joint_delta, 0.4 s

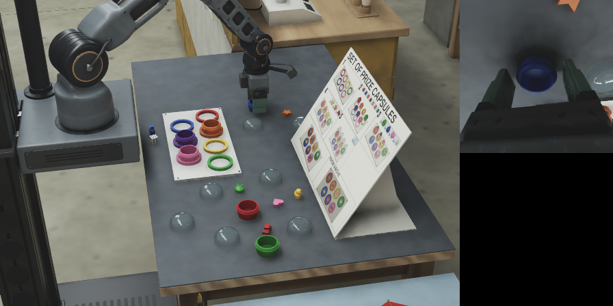R joints -23 55 88 0 37 23, 530 199 18, 0 0 -100, -1 -100 0, 72. Torso joints 583. Base. Camera 171 -1670 1084, 12 83 -55, 99 -16 -2

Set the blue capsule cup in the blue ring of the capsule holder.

R500501500500499500478 B500500500
